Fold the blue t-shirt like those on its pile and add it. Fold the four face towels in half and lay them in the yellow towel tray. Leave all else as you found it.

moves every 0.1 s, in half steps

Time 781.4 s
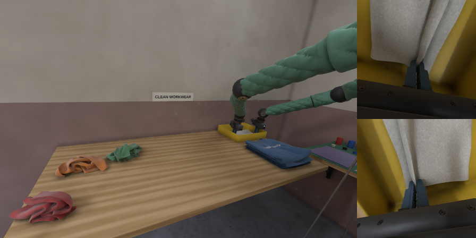C516 R691627600493599515461484590009e785514521 L631627579494599515540516410013e591513466

R505482484498500499535 L504482485497500500531
R504462485497500498500e491488508 L504462485498500499500e507490508
R503444490e494478511 L504444485497500498500e497478508
R499436492498500499500 L504436488
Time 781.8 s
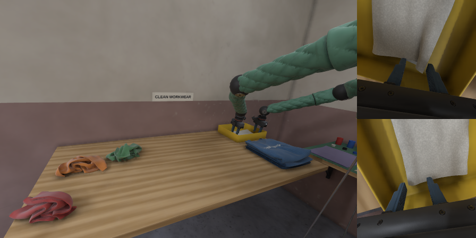C516 R692620598494599514460485591044e788510522 L632620577494599513540514409044e586508466

R503440490497500498500 L502440488
R503440492 L502440488497500498500
R502442491498500499500 L502440491
R503444490496500499500 L499444489497500500500e504480511
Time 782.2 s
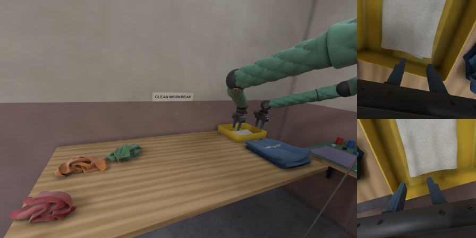C516 R693608596495599512460487591044e793504523 L633608575495599512540512409044e580502465

R502440491 L499442489497500500500e503476510
R503440492498500499500 L499442489497500498500e501484506
R503442492497500498500 L496442489497500498500e501484506
R503442492 L493442489
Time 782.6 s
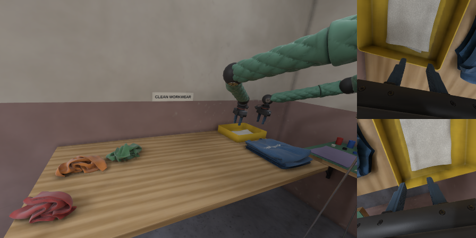C516 R694596595496599510460490591044e797499523 L632596573496599510540510409044e575494464

R501442493498500499500 L495444491498500499500
R502454494498500499500 L493452492497500498500
R501466496 L496466492
R500480497e481496508 L499482494
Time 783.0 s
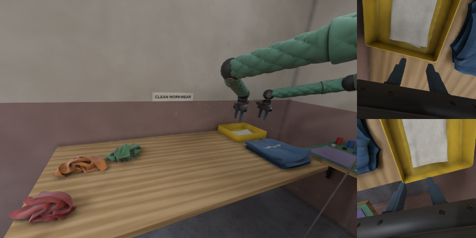C516 R694586594497600509460491591044e800495523 L631586572497600508540509409044e571489463

R500492497
hold
hold
R504492485498500499500 L485490483500494500500
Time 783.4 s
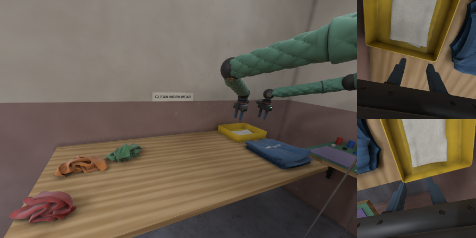C516 R694586594497600509460491591044e800493524 L631585572497600508540508409044e571489463

R510490472 L467484468500488500500
R514486457496500499500 L449478452500482500500e462492474
R517484450 L438472440500478497500e449488465
R520484447496500499500 L431470435500476497500e446490459
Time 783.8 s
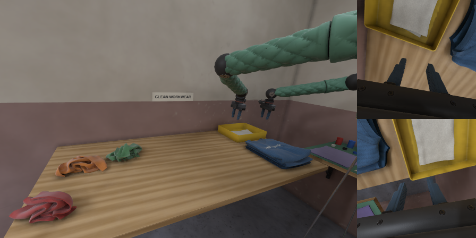C516 R697583586497600506460493591044e805492522 L622581563497600508551508414044e559485456

R518486445494500498500 L431474435500476497500e446494455
R520488449 L433478436498476499500e449496452
R519488451497500498500 L432478438498476499500e452496451
R521490448494500498500 L432478438498476499500e455498451
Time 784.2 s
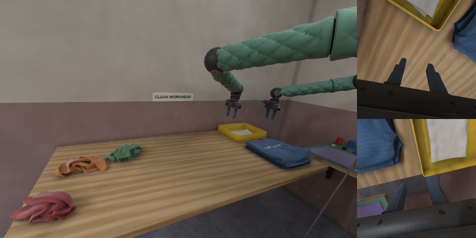C516 R702581575499600503460496592044e812491519 L606576549496600507566508426044e544481442

R518490448 L432480438498476496500e456494449
R520490449497500498500 L430482437498474496500
R520490449497500498500 L430484437498474499500
R519492451 L430486437498474499500
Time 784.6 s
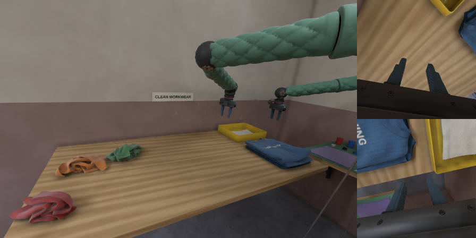C516 R706579564500600501460499592044e819490516 L591573536497600506580506440044e531479428

R520494452497500500500 L429488435498474499500
R519494451e512498494 L429492438500476497500e468496444
R520496452e513496493 L429496438500474497500
R519496454 L431496440498474499500
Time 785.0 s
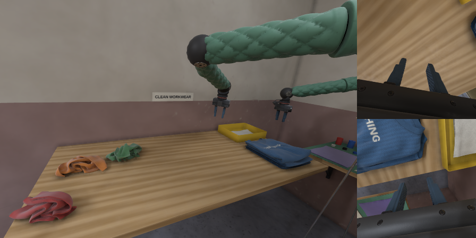C516 R710579554500600500460500592044e825488512 L576571523498600505590504457044e522477412

R520498452 L429498438498474499500
R519498454 L429498441498474499500
R519498454 L428498440498474499500e478498441
R519498454 L427498437498474499500e481498444
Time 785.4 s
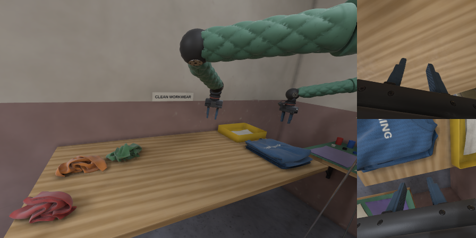C516 R715579544500600500460500592044e831488508 L560571510498600503597503476044e515476396

R519500454 L426498439498472499500e482498442
R521500455 L428500440501472498500e485500445
R519500454 L428500440500472500500e486500443
R519500454 L429500438498472499500e488496447
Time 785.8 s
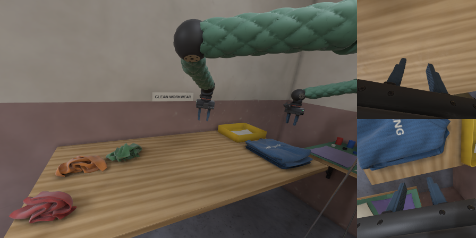C516 R719579534500600500460500592044e837487504 L543572497498600503600502497044e510475379

R519502457 L429500441498474499500
R519502457 L428500443498472499500
R519502457 L429502441498472499500
R520504459e508496493 L429502441498474499500
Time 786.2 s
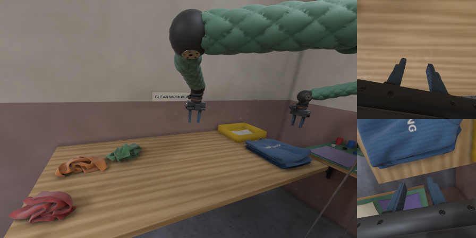C516 R723580525500600500460500592044e841487501 L528572484499600501598501518044e508474365

R518504458 L425502440500472500500
R521504458 L426504441500470500500
R521506458 L428508443498472499500
R520508459 L428506443498472499500e500496472
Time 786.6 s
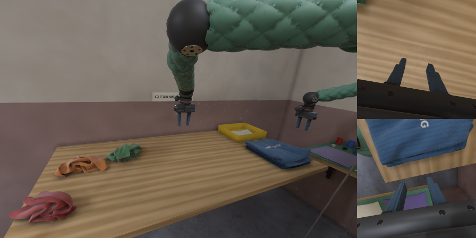C516 R727582516500600500460500592044e845486497 L511574471500600501592500539044e508473352

R518508461 L427506444499472502500e500494474
R516506470 L445504456499478502500
R513504477 L461504466500482500500
R507502488 L482500483500492500500
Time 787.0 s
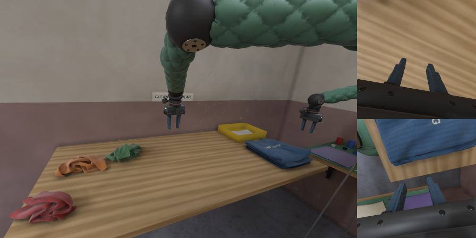C516 R730583509500600500460500592044e848486494 L498576462500600500584500555044e508472344

hold
hold
L503496500
hold
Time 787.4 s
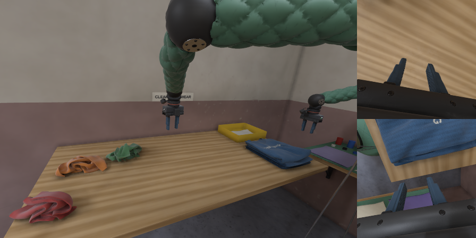C516 R730584509500600499460501592044e848486494 L497576461500600500583500555044e508472344

hold
R504498498 L504494498
R504500498 L506496499
R504500498
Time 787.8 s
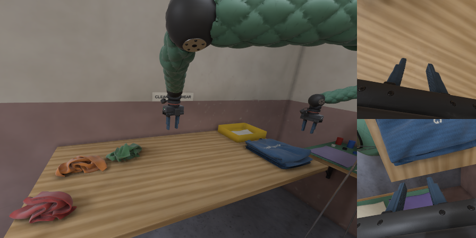C516 R730584508500600499460501592044e848486494 L497576461500600500583501555044e508472344

hold
hold
R499512489500500500497
R494528475500500500493
R488546460
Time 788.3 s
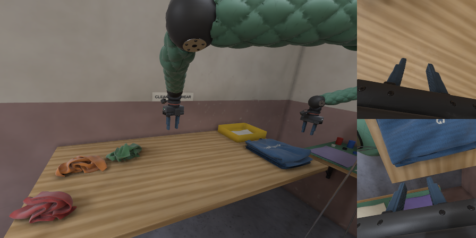C516 R729587506500600499460501592037e847488495 L497576461500600500583501555044e508472344

R485558452500500500492
R484564449
R484562449502500501497e463542517
R487550459
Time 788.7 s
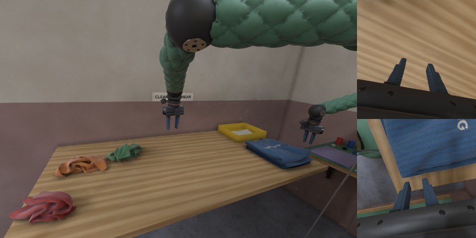C516 R725601495500600499460501592026e842497497 L497576461500600500583501555044e508472344

R491534473
R497516485
hold
hold
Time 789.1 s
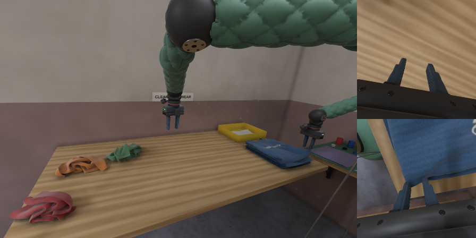C516 R723606491500600500460500592026e839500498 L497576461500600500583501555044e508472344

hold
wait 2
R502498501
hold
R503498500
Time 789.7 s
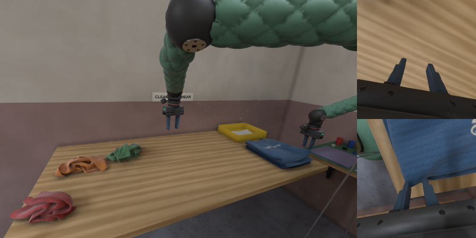C516 R723605492500600500460500592026e839500498 L497576461500600500583501555044e508472344

hold
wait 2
R503502500
R504506498
R504508498
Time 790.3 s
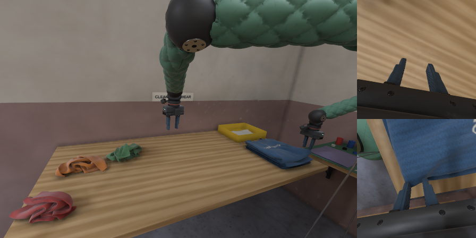C516 R724607492500600500460500592026e839501498 L497576461500600500583501555044e508472344

R502510497
R502510497
R503508500
R503510500
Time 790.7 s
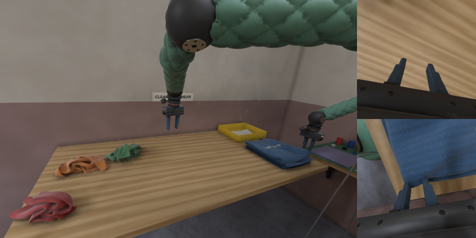C516 R724609492500600500460500592026e839502498 L497576461500600500583501555044e508472344

R502510497
R502510497
R504510498
R504510498
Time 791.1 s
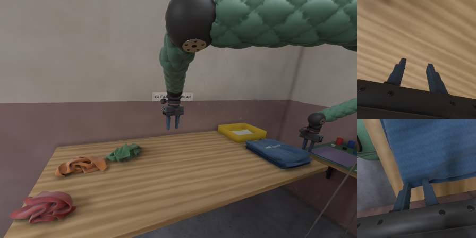C516 R724612492500600500460500592026e838503498 L497576461500600500583501555044e508472344

R502508497
R502508497
R504510498
R503510500
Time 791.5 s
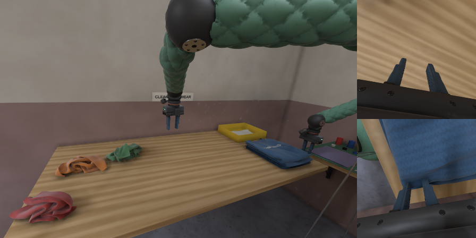C516 R724614491500600500460500592026e838504497 L497576461500600500583501555044e508472344

R503510500
R504508498
R504508498
R502510497
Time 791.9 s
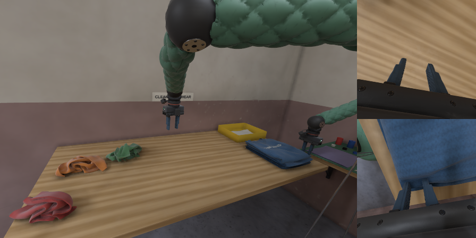C516 R724616491500600500460500592026e837505497 L497576461500600500583501555044e508472344

R502510497501498498500
R504510498
R504510498500500500500
R504510498
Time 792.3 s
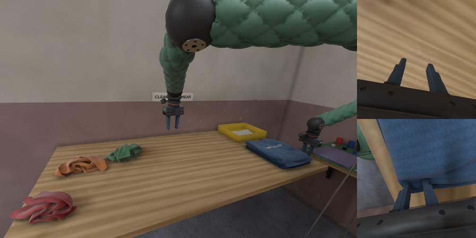C516 R724619491500600500460500592026e837506497 L497576461500600500583501555044e508472344

R503508500
R503508500
hold
hold
hold
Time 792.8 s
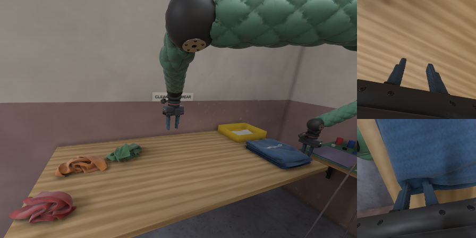C516 R724620491500600500460500591026e836507497 L497576461500600500583500555044e508472344

hold
R503488500
R503472500500500500503
R502456501
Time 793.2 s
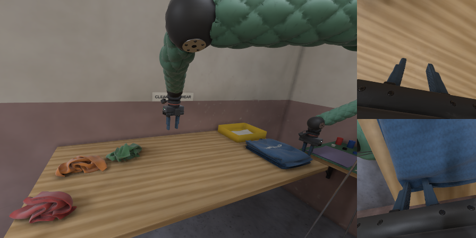C516 R724616491500600500460500591029e837506497 L497576461500600500583501555044e508472344

R503444502500500500506
R502440504e507470508
R501440508
R502444514
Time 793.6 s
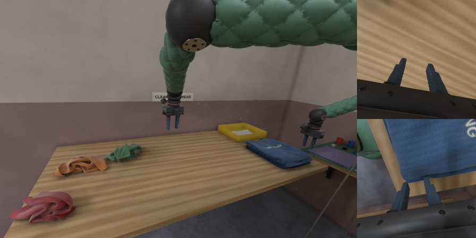C516 R724603493500600500460500591032e840500497 L497576461500600500583500555044e508472344

R501446518500502500506
R500448523
R499448530500500500504
R500448536
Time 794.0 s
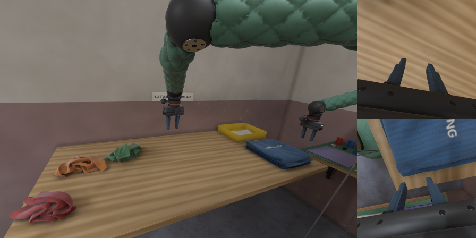C516 R724592499500600500460500592042e842494497 L497576461500600500583501555044e508472344

R499450537
R501462531
R501474524
R501486511
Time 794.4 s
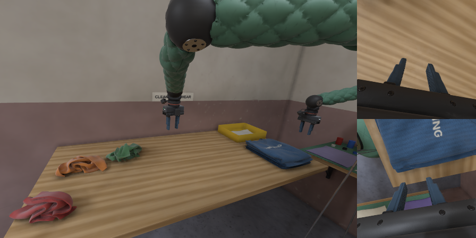C516 R723585505500600500460500592042e843490498 L497576461500600500583501555044e508472344

R502494504500500500503
hold
hold
hold
hold
